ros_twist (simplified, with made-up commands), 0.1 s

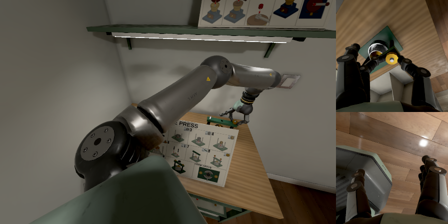R 67 -350 375, 9 -12 -99, -43 -90 7, 126, tips 0 -75 145, 23 74 147, 0 74 147, -23 74 147. L 706 258 1009, 0 0 -100, 1 -100 0, 23, tips 0 21 145, 23 -78 145, 0 -20 146, -23 -85 142. Base. Head 58 41. Camera 100 71 1500, 41 64 -65, 84 -54 0

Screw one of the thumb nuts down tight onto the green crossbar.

right_twist: {linear: {x: 0.000, y: 0.000, z: 0.000}, angular: {x: 0.00, y: 0.00, z: 0.00}}
right_gripper: {position: 0.126}
right_thumb: {thumb_x: 0.000, thumb_y: 0.000, thumb_z: 0.000}
right_index: {index_x: 0.000, index_y: 0.000, index_z: 0.000}
right_middle: {middle_x: 0.000, middle_y: 0.000, middle_z: 0.000}
right_ring: {ring_x: 0.000, ring_y: 0.000, ring_z: 0.000}
left_twist: {linear: {x: 0.000, y: 0.000, z: 0.000}, angular: {x: 0.00, y: 0.00, z: 0.00}}
left_gripper: {position: 0.011}
left_thumb: {thumb_x: 0.000, thumb_y: 0.045, thumb_z: 0.015}
left_index: {index_x: 0.000, index_y: 0.000, index_z: 0.000}
left_middle: {middle_x: 0.000, middle_y: -0.063, middle_z: 0.016}
left_ring: {ring_x: 0.000, ring_y: 0.000, ring_z: 0.000}
cmd_vel: {linear: {x: 0.000, y: 0.000}, angular: {z: 0.00}}
head: {pan: 0.00, tilt: 0.00}
